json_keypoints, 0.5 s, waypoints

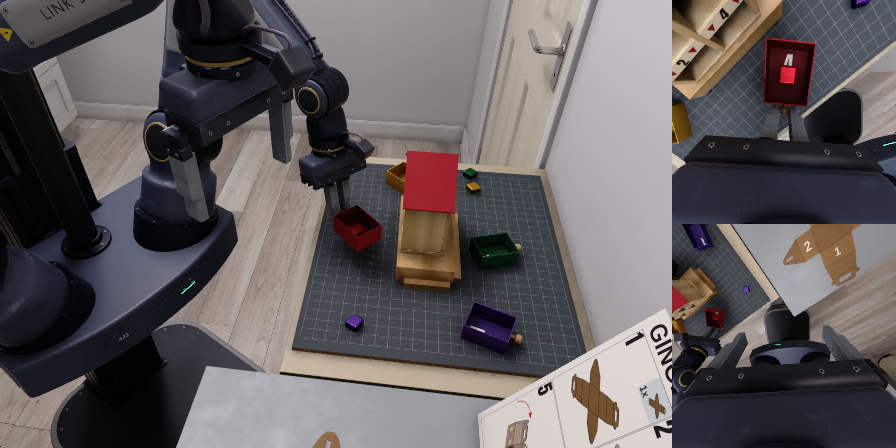R 446 4 386, 0 0 -100, 0 -100 0, 110. L 341 306 84, 20 -6 -98, -28 -96 0, 13. Base. Camera 782 -276 700, -46 59 -66, 80 61 -1
{"right": {"points": [446.0, 4.0, 506.2, 445.7, 68.7, 386.1, 445.8, -61.3, 386.3]}, "left": {"points": [317.5, 313.1, 201.7, 336.9, 290.6, 84.3, 346.0, 322.1, 84.3]}, "base": [0.0, 0.0, 0.000]}

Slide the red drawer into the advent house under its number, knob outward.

{"right": {"points": [446.0, 3.5, 506.8, 445.9, 68.4, 386.7, 445.9, -61.6, 386.8]}, "left": {"points": [341.5, 277.6, 199.7, 370.5, 275.4, 82.4, 358.3, 301.4, 82.5]}, "base": [-0.2, -0.2, 0.000]}
